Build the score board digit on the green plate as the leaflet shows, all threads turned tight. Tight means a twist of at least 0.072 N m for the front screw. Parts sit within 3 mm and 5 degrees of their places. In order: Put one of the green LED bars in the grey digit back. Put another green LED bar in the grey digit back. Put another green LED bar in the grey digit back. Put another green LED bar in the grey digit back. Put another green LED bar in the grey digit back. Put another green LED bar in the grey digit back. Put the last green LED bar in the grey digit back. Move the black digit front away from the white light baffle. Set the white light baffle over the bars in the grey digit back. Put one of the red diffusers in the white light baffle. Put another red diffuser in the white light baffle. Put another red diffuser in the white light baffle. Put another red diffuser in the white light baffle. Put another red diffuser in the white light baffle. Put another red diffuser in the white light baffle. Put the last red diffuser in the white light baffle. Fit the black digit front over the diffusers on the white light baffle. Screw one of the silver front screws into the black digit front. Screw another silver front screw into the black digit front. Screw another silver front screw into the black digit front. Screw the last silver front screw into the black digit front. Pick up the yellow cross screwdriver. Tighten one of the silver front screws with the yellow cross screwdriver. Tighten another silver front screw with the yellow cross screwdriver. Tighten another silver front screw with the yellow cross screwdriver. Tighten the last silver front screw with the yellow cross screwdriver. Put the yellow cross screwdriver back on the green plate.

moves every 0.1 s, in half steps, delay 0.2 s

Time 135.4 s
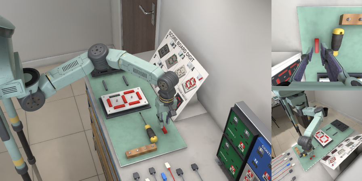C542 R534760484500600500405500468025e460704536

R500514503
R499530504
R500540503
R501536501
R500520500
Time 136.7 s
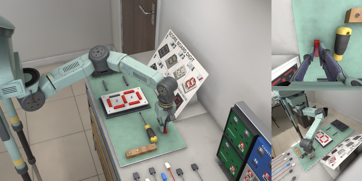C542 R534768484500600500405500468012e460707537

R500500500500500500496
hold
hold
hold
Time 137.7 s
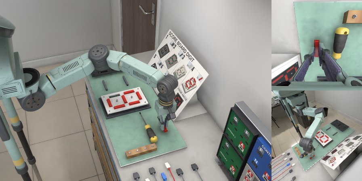C542 R533762484500600500405500467012e459703537

R433468560500450500500
R411490578499434501500e428484595
R403498584499426501500e417492598
R397502586500422503500e408500595
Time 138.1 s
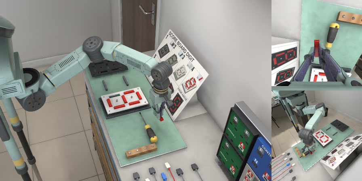C542 R523751493501600500417501444012e448696550

R396502588500422503500e406510589
R397500589499424504500e394504581
R397502592500422503500e385490568
R399502588500424503500e386508561
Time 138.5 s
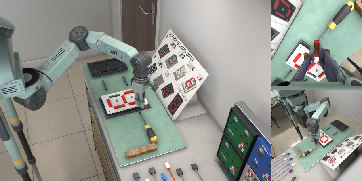C542 R502751511501600500459501409012e427697569

R401504582499426501500e386520555
R414514573499434501500e395514541
R427526563500444503500
R457534536500468503500
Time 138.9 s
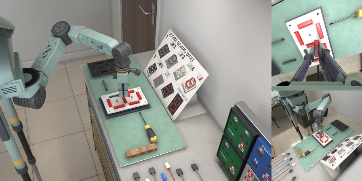C542 R481751529501600500512500401012e403698580

R483538517501486501500
R497530506
R500516500500500500500
hold
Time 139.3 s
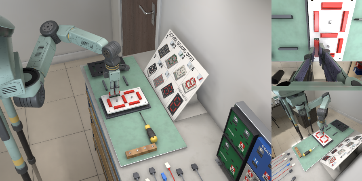C542 R474758536500600500532500405012e396700582

R500502500
hold
hold
hold
R500500500497500508500
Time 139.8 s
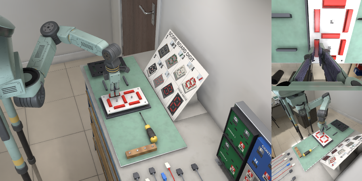C542 R474760536500600500532500405012e396701582

R499500499496502513500
R500504500496502510500
R500506500
R504504501
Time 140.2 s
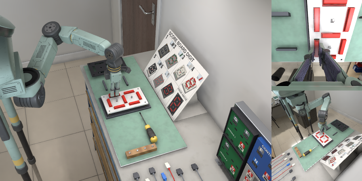C542 R474760536494600498531500405012e399701582

R506504503
R501510501503500494500
R497516500504500487500
R496512499503500489500
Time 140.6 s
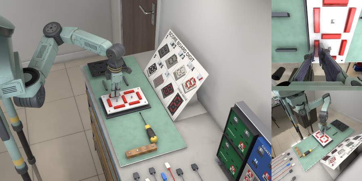C542 R474761536495600498531500405012e399702582

hold
R500504500500500500500
hold
R500504500500500500510
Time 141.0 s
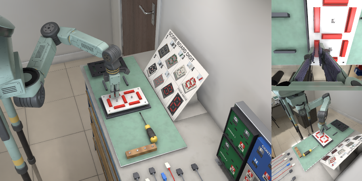C542 R474762536500600500531500405012e396702583

hold
hold
hold
R500500500
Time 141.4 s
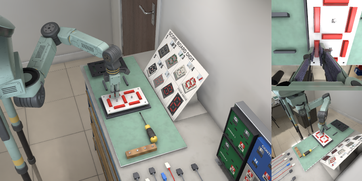C542 R474763536500600500531500405021e396702583

R500488500
R499470504500502500540
R491454520500514500540
R483452539500528500540
